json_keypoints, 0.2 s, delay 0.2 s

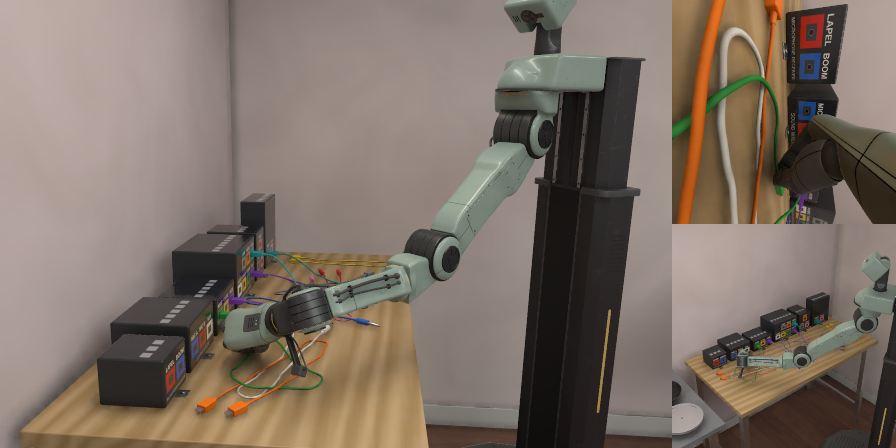R 760 51 16, -23 -76 -61, 95 -32 4, 0, tips 19 49 150, 22 66 151, 8 52 84, -13 48 75. Base. Camera 963 1182 525, -32 -93 -20, -95 32 1
{"arm": {"points": [787.7, 141.8, 89.2, 750.5, 54.1, 15.6, 769.5, 47.6, 16.4], "thumb": [19.5, 49.2, 149.6], "index": [21.7, 66.3, 151.3], "middle": [7.8, 52.2, 84.3], "ring": [-13.4, 48.5, 75.1]}, "base": [0.0, 0.0, 0.000]}

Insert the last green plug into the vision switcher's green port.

{"arm": {"points": [789.5, 146.6, 88.9, 754.7, 58.5, 14.6, 773.7, 52.5, 15.4], "thumb": [19.6, 56.6, 147.1], "index": [22.9, 55.8, 148.9], "middle": [7.8, 52.1, 81.3], "ring": [-13.4, 49.5, 72.7]}}
